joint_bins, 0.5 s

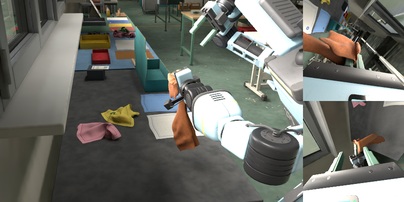R joints 136 38 -52 113 89 -99 138, 462 -126 481, 62 35 -70, -62 -34 -71, 60. L joints 123 40 -91 111 -79 1 -77, 535 -35 357, 32 -95 0, 32 11 94, 5. Torso joints 396. Base. Camera 553 1015 710, 6 -92 -40, -100 -7 2

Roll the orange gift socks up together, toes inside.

128 128 128 128 128 128 128 139 132 128 123 128 188 124 193 0 128 128 128 128
